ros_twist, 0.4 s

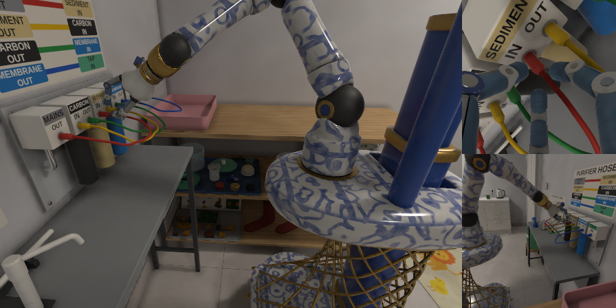R 667 -44 1028, 79 -10 -60, -61 -11 -78, 24, tips 0 -20 147, 17 10 147, -17 10 146. Base. Camera 297 602 1226, 5 -89 -46, -100 -6 1

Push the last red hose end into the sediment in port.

twist: {linear: {x: -0.168, y: -0.032, z: 0.088}, angular: {x: 0.18, y: -0.03, z: 0.00}}
gripper: {position: 0.033}
thumb: {thumb_x: 0.000, thumb_y: -0.012, thumb_z: 0.000}
index: {index_x: 0.009, index_y: 0.005, index_z: 0.001}
middle: {middle_x: -0.010, middle_y: 0.007, middle_z: 0.001}
cmd_vel: {linear: {x: 0.000, y: 0.000}, angular: {z: 0.000}}
